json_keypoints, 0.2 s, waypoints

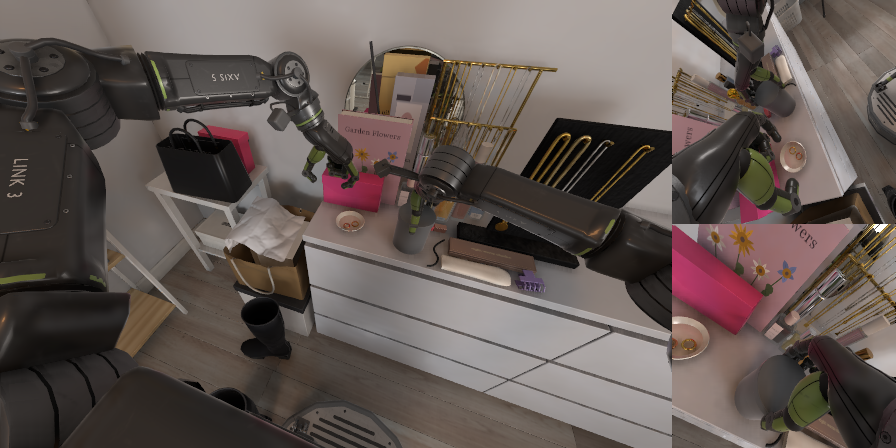R 569 -12 104, 0 0 -100, 100 1 0, 82, tips 15 -1 125, 21 95 126, 4 97 126, -13 91 122, -27 91 109. L 520 193 180, -2 16 -99, -18 97 16, 35, tips 16 -12 112, 15 -82 113, 7 -43 74, -10 -40 66, -21 -39 60. Camera 99 28 518, 66 23 -72, 33 -94 0
{"right": {"points": [568.4, -12.3, 223.8, 518.0, -12.7, 103.5, 619.9, -11.9, 104.0], "thumb": [14.9, -0.9, 124.6], "index": [21.3, 95.3, 125.7], "middle": [4.0, 96.7, 125.7], "ring": [-12.8, 91.1, 121.9], "little": [-27.0, 90.9, 108.6]}, "left": {"points": [522.8, 173.7, 298.5, 515.2, 219.3, 184.3, 525.2, 165.7, 175.6], "thumb": [15.5, -12.3, 112.1], "index": [15.4, -82.2, 112.8], "middle": [6.6, -42.9, 74.0], "ring": [-9.8, -40.4, 65.8], "little": [-21.0, -38.9, 59.6]}}

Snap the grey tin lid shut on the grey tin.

{"right": {"points": [568.8, -12.8, 216.0, 525.2, -13.1, 96.0, 612.3, -12.5, 96.0], "thumb": [16.7, 44.2, 119.6], "index": [19.9, 69.0, 125.5], "middle": [4.0, 80.5, 124.9], "ring": [-12.3, 85.4, 122.0], "little": [-27.1, 92.6, 108.5]}, "left": {"points": [522.8, 173.4, 298.4, 515.1, 219.3, 184.4, 525.1, 165.6, 175.5], "thumb": [15.4, -12.2, 112.1], "index": [15.5, -82.2, 112.9], "middle": [6.6, -42.9, 73.1], "ring": [-9.9, -40.4, 65.8], "little": [-20.8, -39.3, 59.5]}}
